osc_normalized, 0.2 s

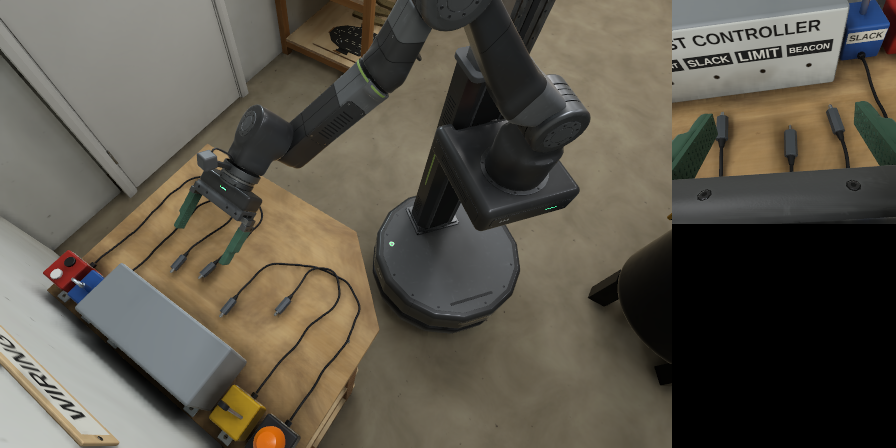R 128 -734 105, 49 -69 -54, -81 -58 0, 110. Base. Camera 508 -586 733, -47 13 -87, 28 96 -1

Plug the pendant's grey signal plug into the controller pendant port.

[0.013, -0.020, -0.118, 0.006, -0.014, -0.014, -0.27, 0.000, 0.000, 0.000]
